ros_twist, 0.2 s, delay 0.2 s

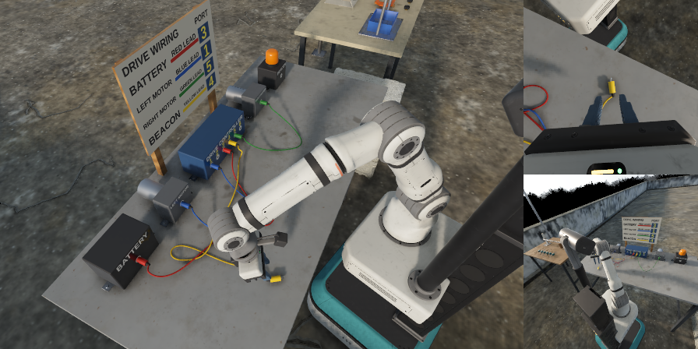R 249 469 72, -21 -26 -94, -74 67 -2, 30. Base. Camera 13 724 852, 44 -47 -77, -74 -68 -1

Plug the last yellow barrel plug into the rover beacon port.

twist: {linear: {x: 0.000, y: 0.000, z: 0.000}, angular: {x: 0.00, y: 0.00, z: 0.00}}
gripper: {position: 0.030}
cmd_vel: {linear: {x: 0.000, y: 0.000}, angular: {z: 0.00}}
